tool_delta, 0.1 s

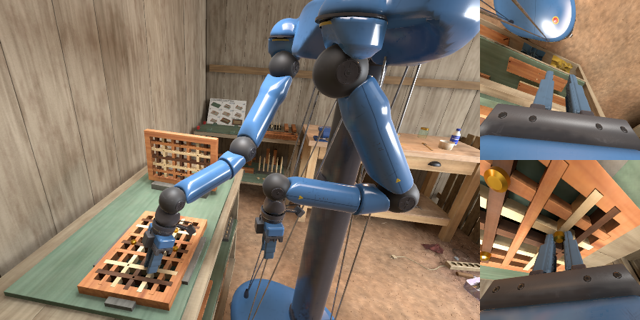R -236 588 539, -29 94 -20, 59 0 -81, 18. L 116 530 562, 0 100 0, 11 0 -99, 24. Base. Camera 1472, 2 38 92, 100 -6 0

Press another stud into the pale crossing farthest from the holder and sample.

R502501503499501500514 L498501500500500500500
